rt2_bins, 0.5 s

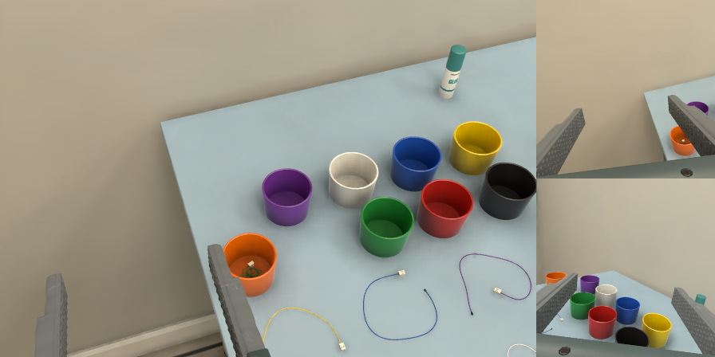R 586 -29 190, 65 76 -7, 76 -65 -3, 128. L 483 504 278, 95 5 -29, 3 -100 -8, 113. Camera 230 457 681, 63 -14 -77, -24 -97 -1

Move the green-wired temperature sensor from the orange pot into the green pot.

0 128 128 128 128 128 128 0 159 96 96 120 170 132 216
